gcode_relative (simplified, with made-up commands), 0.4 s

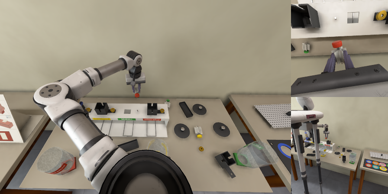R 760 65 223, 1 1 -100, -18 98 1, 25. Base. Head 1 49. Camera 248 1 734, 66 1 -75, 1 -100 0

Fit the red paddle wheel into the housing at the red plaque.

G91 G1 X-64.1 Y-60.7 Z26.3 A1.0 B0.3 C-8.0 S22.0
